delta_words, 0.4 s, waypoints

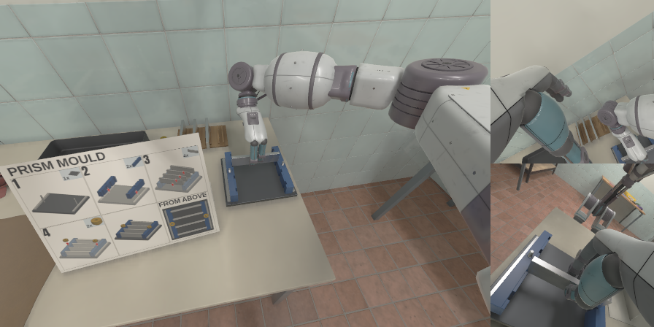R 35 490 462, -1 100 -7, 14 -6 -99, 6, tips 21 46 152, 30 72 154, 6 74 154. L -36 -14 463, 0 100 0, 20 0 -98, 119, tips 22 14 152, 30 -130 154, 6 -130 154. Base. Head -11 49. Camera 575, 0 75 66, 100 0 0

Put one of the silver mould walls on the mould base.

R left 1 down 3 near 1 tipright 2 close 6t503523491i499483493m500493497 L right 1 B500500500 E500500
